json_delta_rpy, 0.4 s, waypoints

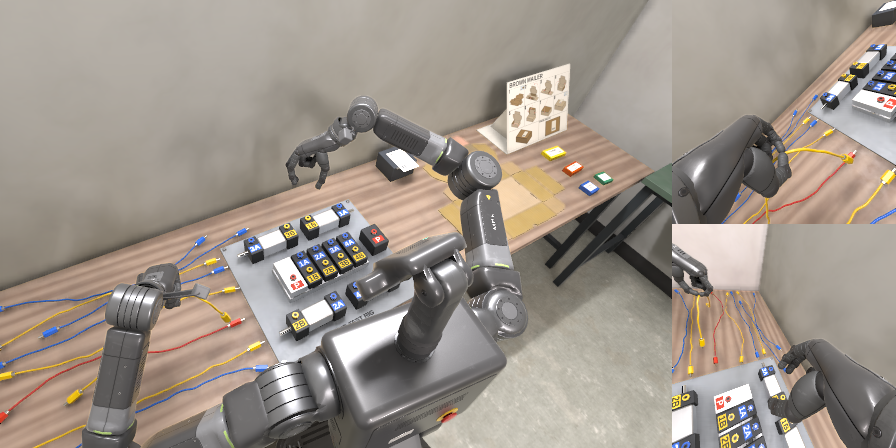R 511 8 1151, -25 18 -95, 59 81 0, 45, tips 15 17 124, 24 77 125, 6 77 125, -10 40 66, -21 39 60. L 343 366 1059, 7 -10 -99, -98 16 -9, 0, tips 17 -44 106, 18 -59 108, 6 -45 63, -10 -42 56, -22 -42 51. Base. Camera -171 291 1863, 56 -32 -76, -39 -92 10

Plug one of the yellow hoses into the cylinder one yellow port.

{"right": {"position": {"x": -0.1, "y": 0.1, "z": 0.1}, "thumb": {"thumb_x": 0.2, "thumb_y": -0.1, "thumb_z": 0.0}, "index": {"index_x": 0.0, "index_y": 0.1, "index_z": 0.0}, "middle": {"middle_x": 0.0, "middle_y": 0.1, "middle_z": 0.0}, "ring": {"ring_x": -0.1, "ring_y": 0.8, "ring_z": 0.0}, "little": {"little_x": 1.0, "little_y": 0.0, "little_z": 0.0}}, "left": {"position": {"x": 2.1, "y": -34.5, "z": 74.4}, "rotation": {"roll": -3.5, "pitch": -6.2, "yaw": -13.7}, "thumb": {"thumb_x": 1.0, "thumb_y": -7.2, "thumb_z": -4.4}, "index": {"index_x": 0.9, "index_y": 6.8, "index_z": -3.1}, "middle": {"middle_x": 0.0, "middle_y": 0.2, "middle_z": 0.1}, "ring": {"ring_x": -0.1, "ring_y": -1.8, "ring_z": -0.8}, "little": {"little_x": 0.7, "little_y": 0.8, "little_z": 0.6}}, "base": {"forward": 0.1, "left": 0.3, "turn_left": 0.0}}
